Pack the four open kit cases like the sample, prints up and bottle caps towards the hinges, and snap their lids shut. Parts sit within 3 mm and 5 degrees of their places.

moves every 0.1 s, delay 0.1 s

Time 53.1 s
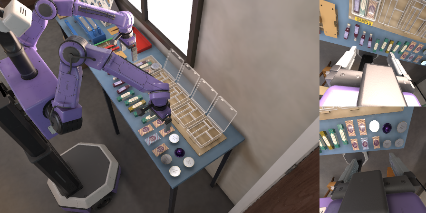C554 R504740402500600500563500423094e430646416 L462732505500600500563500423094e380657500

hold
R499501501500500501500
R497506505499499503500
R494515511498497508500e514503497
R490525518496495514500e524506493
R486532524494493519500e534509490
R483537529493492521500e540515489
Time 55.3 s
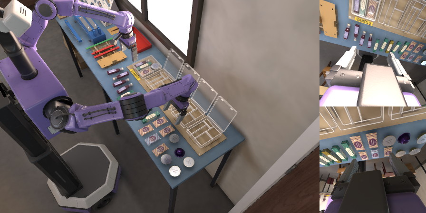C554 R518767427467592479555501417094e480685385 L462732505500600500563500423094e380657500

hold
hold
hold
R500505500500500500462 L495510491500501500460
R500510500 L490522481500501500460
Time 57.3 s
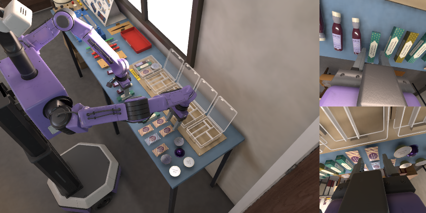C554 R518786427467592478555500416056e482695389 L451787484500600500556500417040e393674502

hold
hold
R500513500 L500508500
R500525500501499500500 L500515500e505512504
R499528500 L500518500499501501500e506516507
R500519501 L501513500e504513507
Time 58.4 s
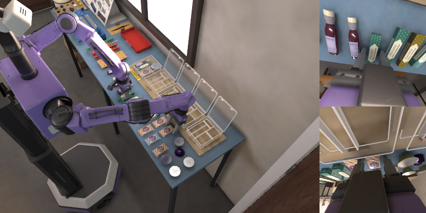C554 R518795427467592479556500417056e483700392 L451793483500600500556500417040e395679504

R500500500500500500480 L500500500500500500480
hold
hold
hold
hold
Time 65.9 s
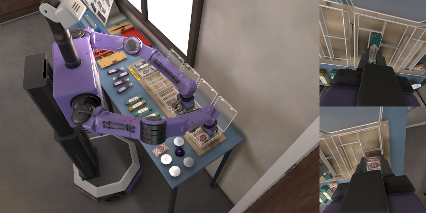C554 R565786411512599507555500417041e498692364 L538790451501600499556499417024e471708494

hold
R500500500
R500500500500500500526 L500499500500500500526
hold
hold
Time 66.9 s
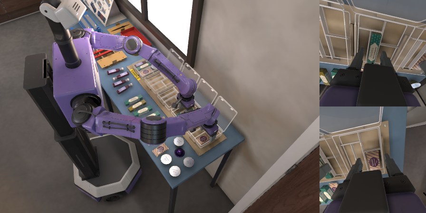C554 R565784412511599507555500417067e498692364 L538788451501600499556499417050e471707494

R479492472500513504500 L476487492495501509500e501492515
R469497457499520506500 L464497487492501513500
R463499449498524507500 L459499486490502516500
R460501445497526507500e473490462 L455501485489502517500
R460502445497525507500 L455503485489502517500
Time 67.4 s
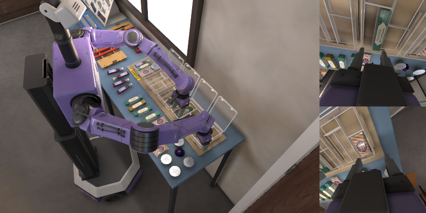C554 R554781395507600504532501405067e491686354 L525783446483598489554500416050e471702501

R464504452498520506500 L460505487491501514500
R470506460498514505500 L468507489494501510500
R480507473498508503500 L479507494
R488505485 L488506497
R495503494 L496503499499500501500
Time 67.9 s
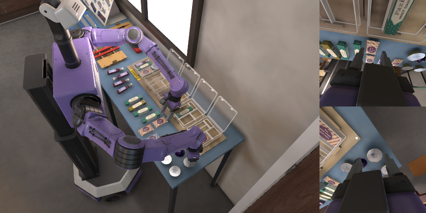C554 R540783377501600500507500400067e480684339 L510785441468593480552500415050e472703506

R498501498
hold
hold
hold
R500510500501500500500e503508499 L499513501
R500520500 L499525501
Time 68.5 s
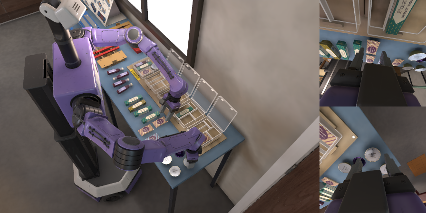C554 R539784376500600500507500400067e479684338 L509786441467592479552499415050e472704507

R500523499 L499528501
R501517500 L501519500
R500508500 L500509500501500500500
hold
R499500500 L499500500
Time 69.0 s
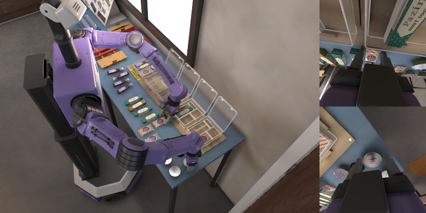C554 R540792376500600500507500400067e481688339 L509795441467592480552500415050e472709505

hold
hold
R500500501500500500480 L500500500500500500486
hold
hold
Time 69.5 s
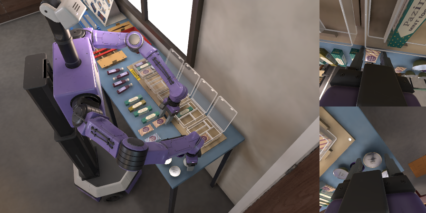C554 R539792376500600500507500400067e481688339 L509795441467592480552500415042e472709504

hold
L500500500500500500493
L500500500500500500504
R500491500 L500491500e500498505
R500475500500500500493 L500475500
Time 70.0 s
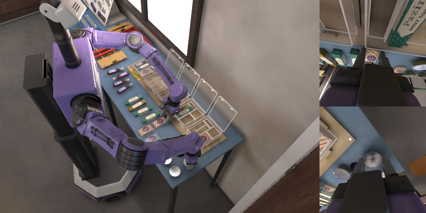C554 R539792376500600500507500400052e481688339 L509795441467592480552500415041e472709504

R505467505500498500504 L501465503501500498500
R513472515500494500500 L503467508503500495500
R523483527499490500500e519495523 L507473514506499491500
R532489537499486500500e528499533 L512475521508499488500
R537491543500485500500e530503538 L515476526509499487500
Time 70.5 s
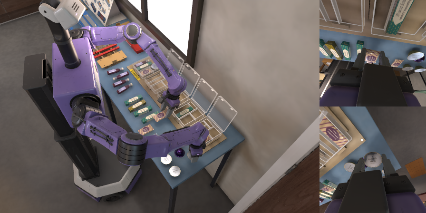C554 R545781382500600500515500401052e482684342 L510782444475596484553500415041e471699508

R537492545501484500500e529506541 L516478531509499486500
R537494545501484499500e528511543 L516483534509499486500
R537495544501483499500e525514544 L517487536510499485500
R538497545500484499500e523518547 L518492537510499486500
R538500545500484499500e521524550 L518497537509499486500
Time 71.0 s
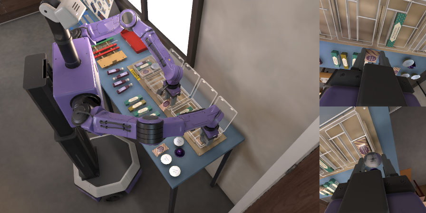C554 R562778402499600500540501409052e496687362 L518773459498600499554500416041e467684514

R535502541500487499500 L516501534507499489500
R528503533501491499500 L512503527505499492500
R519503522500495499500 L508503518504499495500
R511502511500497499500 L504502509
R505501504 L502501503501500499500
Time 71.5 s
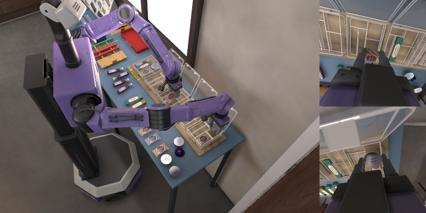C554 R575779418499600500555501416052e503698383 L525774472512599508556500417041e464679518

hold
hold
R500500500
hold
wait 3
R500510500 L499512500e503507501
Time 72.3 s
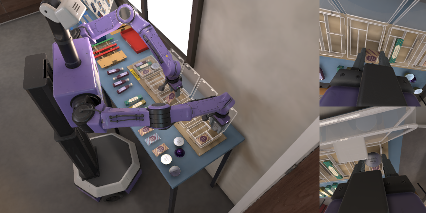C554 R576779419499600500555500417052e503700385 L525774472513599509556500417041e464679518

R499519500500500499500 L499523500e506514500
R500522500 L500528500
R501516500 L501523500500500499500
L500517499
L499511499
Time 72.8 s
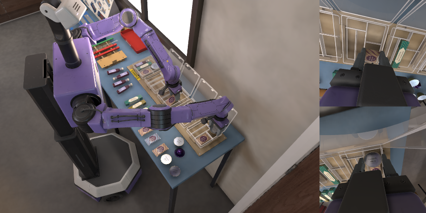C554 R576786419500600500555500417052e504703386 L525783472513599509556500417041e467684517

L499506500
R500500500
hold
hold
hold
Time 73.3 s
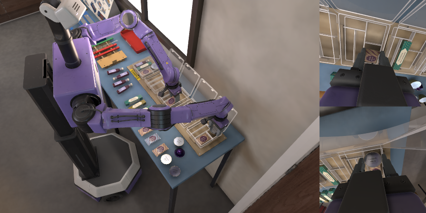C554 R576786419500600500555500417052e504704386 L525786472513599509556500417041e467685516

R500500500500501500515 L499500500500500500513
hold
L500500500
hold
R499498500 L500499500
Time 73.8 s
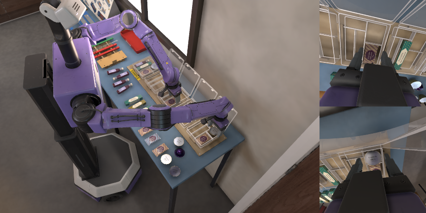C554 R576787419500600500555500416067e504704386 L525786472513599509556500417054e467685516

R499492500 L500492500
R498485499500499500500 L497486499
R486486495500495500500 L485487495499501501500
R471492491500490500500 L470494489499502503500e495489505
R455497486500485500500e489472453 L457499484498503504500
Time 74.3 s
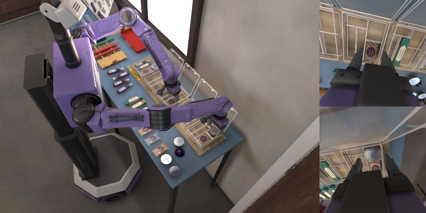C554 R573783418500600500558500418067e503700383 L522782471512599508555500417054e466682517

R447498484500482500500 L449501480497504505500
R442499483501480501500 L445502480497504505500
R441499484500480501500 L443503480497504506500e494487498
R441501483500480501500 L443506480497504506500e496491497
R443502484500480501500 L445507480497504506500e498494495
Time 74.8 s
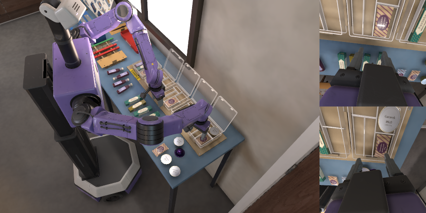C554 R549782410501600500579499439067e496688361 L498783462505600503550500413054e463675517

R449504485500484501500 L452509482497503504500e499496491
R458505488500489501500 L461509485498502503500e500497490
R472505491 L474508490e501500491
R484504495 L485506495
hold
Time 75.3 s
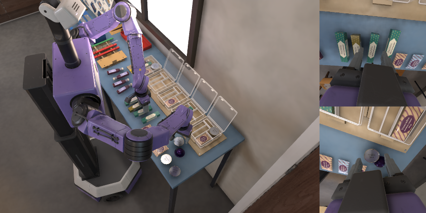C554 R529783405501600501589500455067e487685347 L479787455501600500546500411054e462673514

R498501500 L498502500
hold
hold
hold
R499511500499499500500 L500500500500500500486
R499521500 L500501500
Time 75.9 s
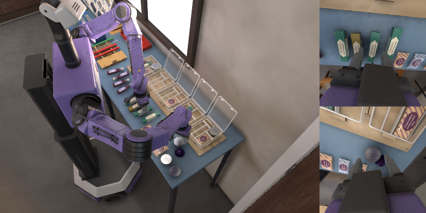C554 R528784404500600501589500455067e486685346 L478787455500600500546500411054e462673513

R499524500e508511506 L500507500
R500517500 L500514500
R500509500500500500500 L500516499
L500513499
L500508500
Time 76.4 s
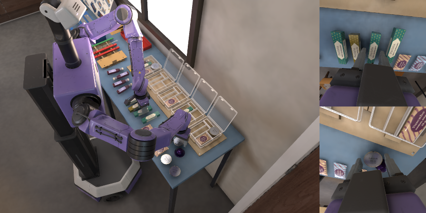C554 R528792404500600500590500456067e489689348 L478791455500600500547500411040e464676511

hold
hold
hold
R500500500500500500480 L500500500500499500480
hold
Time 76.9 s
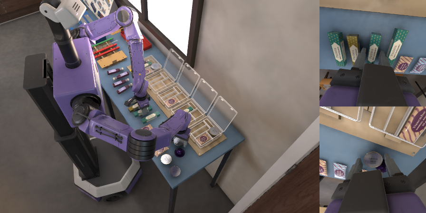C554 R528792404500600500590500456067e489689348 L478793455500600500546500411040e464677510

hold
hold
R500497500 L500497500
R500483500500500500495 L500483500500500500495
R501469502 L502469501e491485514
R508468513500503500500 L511468508e491487521
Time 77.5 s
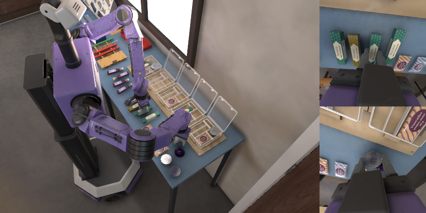C554 R528789404500600500590500456051e488688348 L479790455500600500547500412024e464675511

R517476527500505500500 L522477516500499501500e495497524
R527485543500508501500 L537486525500497501500e498504525
R533489552500509500500 L546490531500496501500e499508525
R535492556500510500500 L550492533500496500500e500511523
R534494557500510499500 L549494533501496499500e501513520
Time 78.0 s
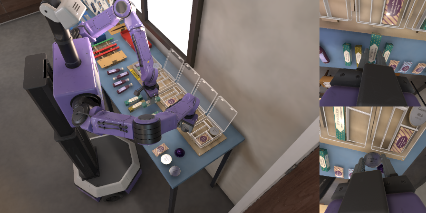C554 R538779420499600499584500446051e493683360 L493781464499600499550500414024e461674522

R534496557501510499500 L548496533501496499500e503515516
R534499555501509499500 L547499532e505517512
R529502547501507499500 L541502528500498500500e505516508
R522504535500504499500 L531504521500498500500e504514505
R513503521501502499500 L519503512
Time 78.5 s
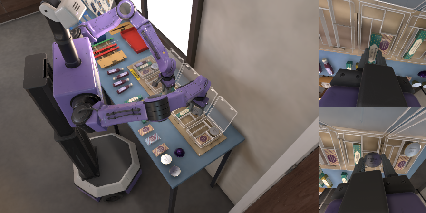C554 R553778445499600499576500435051e501689386 L514780479499600500554500416024e463681529

R507502510 L509501505
hold
hold
hold
hold
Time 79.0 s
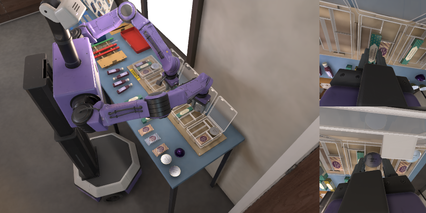C554 R556779449500600500576500435051e502693393 L517780481499600500555500417024e463683529

hold
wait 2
R499509500499501500500 L500509500500500499500
R499518500 L501518501
R500521500 L500523501
R501516500 L500520500
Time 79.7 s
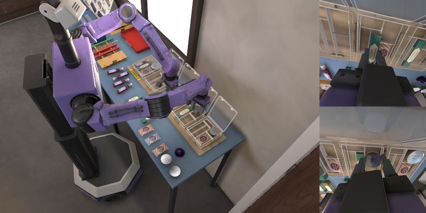C554 R555783449499600499575500434051e502694394 L518785481500600500555500417024e464685529

R501508500 L499516499
L499511499e502507500
L499506500e501505502
hold
hold
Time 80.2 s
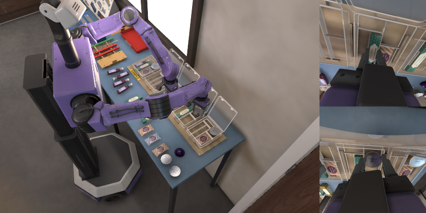C554 R556786449500600499575500434051e503696394 L517791481500600500555500417024e466689528

hold
R500500500500500500513 L500500500500500500510
L500500500500500500509
hold
hold
hold
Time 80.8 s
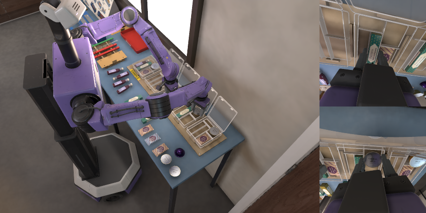C554 R556786449500600499575500434051e503696395 L517791481500600500555500417033e466689528

hold
R500498500 L500497500
R500492500 L500485500
R498486498 L500474499
R488487487498502502500e498487485 L500476496
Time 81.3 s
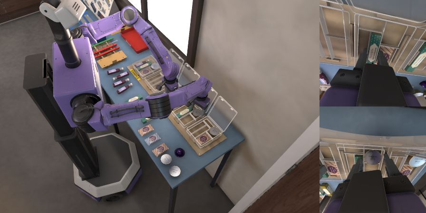C554 R556786449500600499575500434064e503696394 L517789481500600500555500417033e465688528

R475493474496504505500e498486476 L501487493
R464498462494505508500 L502496490
R459500454493506509500 L503499488
R455501450492507510500 L503499487
R453500450492507510500e490483466 L503499487
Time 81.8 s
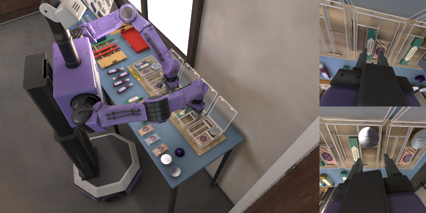C554 R544782437492599493571501430064e501688384 L518783478500600500555500417033e465685526

R452501450491507510500e490487467 L503500487
R453502449491507510500 L503502488
R454503449491507510500 L503503489e504507494
R455504451491506510500 L503504492
R459505457492505508500 L501503495
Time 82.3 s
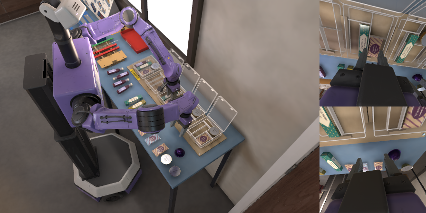C554 R523783414477596483563501422064e496681368 L520783472500600500555500417033e467686522

R466506464494503506500 L501502497
R477506476 L500501499
R488505486e497503490
R495503494
hold
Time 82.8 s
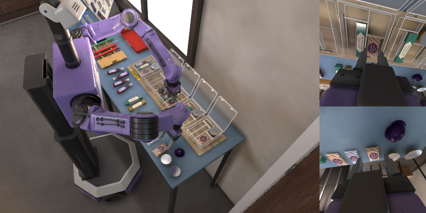C554 R509785399469592477559500419064e491679360 L520784470500600500555500417033e467688521

hold
hold
R500514500500500500492 L499499500500500500473
R500527500 L500501500
R500529501 L500510500
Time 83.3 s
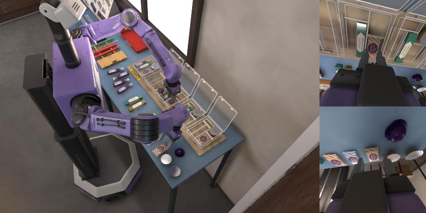C554 R509788398468592477559500419056e492680360 L520784470500600500555500417009e467688521

R501519501 L500519500
R500509501500500500500 L499521500500501500500
L500515500
L500508500
hold
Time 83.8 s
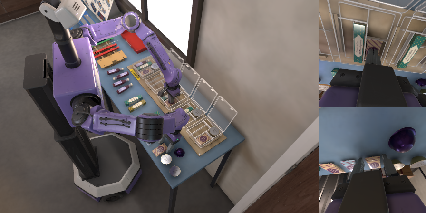C554 R509795399468592477559500419056e495684363 L520791470500600500554500416002e468691520

L500501498
L501501497
L501501496
L501501496
hold
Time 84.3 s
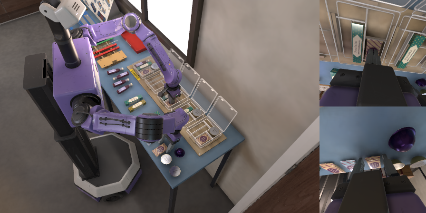C554 R509795399468592477559500419056e495684363 L520791470500600500554500416002e469692519

hold
hold
L500487500
L498474500e495485506
L487475501e492480511
L471487503500501500500e490479514
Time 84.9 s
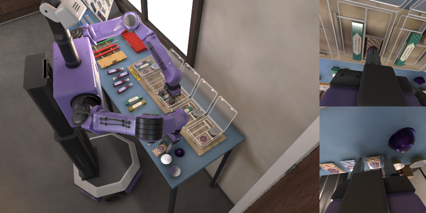C554 R509795399468592477559500419056e495684363 L520787469500600500554500416002e468689519

L456497505e489478514
L449499506e487476514
L444500506500501501500e485476514
L443500506500502501500e485477511
L443501507e485478508
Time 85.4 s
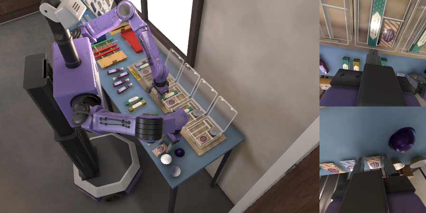C554 R509795399468592477559500419056e495684363 L502784471501600500553499415002e462678526

L444502507500502500500e486479505
L443503506e487481502
L444504506500502501500e489482498
L451505505e492486495
L460507505e495490493
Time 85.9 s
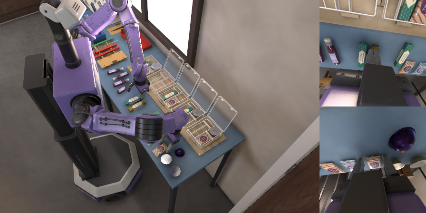C554 R509795399468592477559500419056e495684363 L475785474501600500551499414002e456668528

L473506503e498495494
L485504502
L494502501
hold
hold
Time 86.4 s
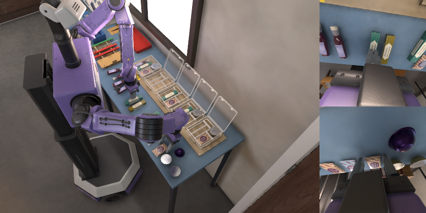C554 R509795399468592477559500419056e495684363 L463787475500600500550500413002e454665525

hold
L500500500500500500538
hold
hold
hold
L500504500
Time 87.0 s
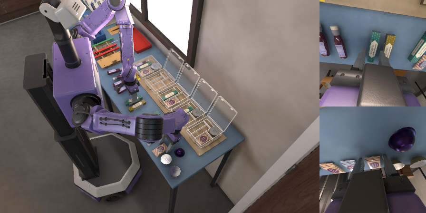C554 R509795399468592477559500419056e495684363 L463787475500600500550500413040e454665525

L500512500
L500517499
L500516499
L501510499
L500505500
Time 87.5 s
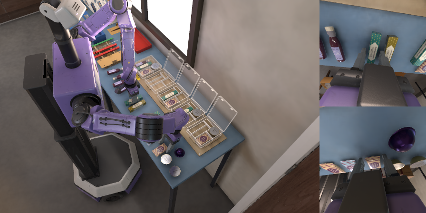C554 R509795399468592477559500419056e495684363 L463792475500600500550500413040e457668522

hold
hold
hold
R500500500500500500480 L500500500500500500480
hold
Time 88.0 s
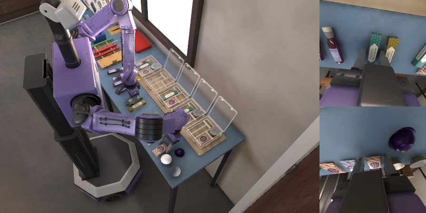C554 R509795399468592477559500419056e495684363 L463793475500600500550500413038e458668521

hold
hold
R500491500 L500491500500500500495
R500475500500500500493e491488491 L500475500e486488515
R504464504501500498504e487482488 L504468505e481485525
R509464512503501495500 L512473514500499500500e482491530
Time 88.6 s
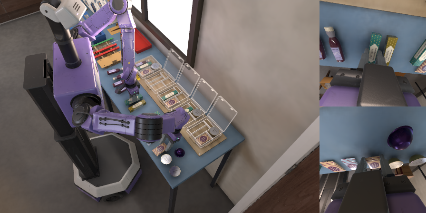C554 R509792399468592477559500419041e494682361 L464790475500600500550500413024e456666523

R519469523506501491500 L521483524e485498532
R527473534508501488500 L529489532500498501500e486504533
R534477541509501486500 L533491536e487507533
R537480544510501486500 L535492537501498500500e488509530
R538485545511501486500 L535494537501498499500e489510526
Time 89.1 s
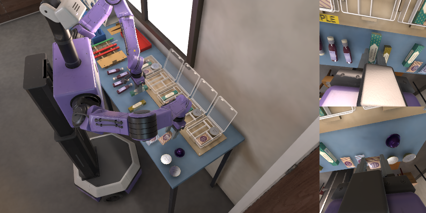C554 R518777410482597486558499418041e490676360 L473781486499600499552500414024e448665538

R538490546511501485500 L535497537501498499500e491511523
R539494547511501485500 L535498537500498500500e493512520
R539498548510502486500 L535500538500498500500e496513517
R536501544509501488500 L531502535500498500500e498513514
R528504535507501491500 L525503528e500512509
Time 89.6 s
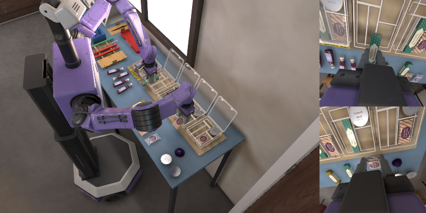C554 R536773431504600502556500417041e494676369 L490779503500600499554500416024e444671549

R519504523 L517503518e501508505
R510503512502500497500 L510502509e501505502
R505502505 Le501502501
L501500501
hold
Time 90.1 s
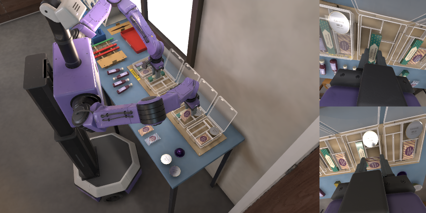C554 R545774442512599508555500417041e497679376 L497781511500600500555500417024e445675552

hold
hold
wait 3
R500511500 L500508500
R500522499501500499500 L500517500501499500500
R500527499 L499522500
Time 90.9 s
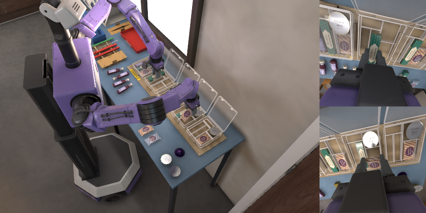C554 R545775442513599508555500417041e497680377 L498781511500600500555500417024e445675552

R500523499 L499520499
R500516499 L499516499e506509500
R499511500 L499511499
R500506500 L499506500
hold
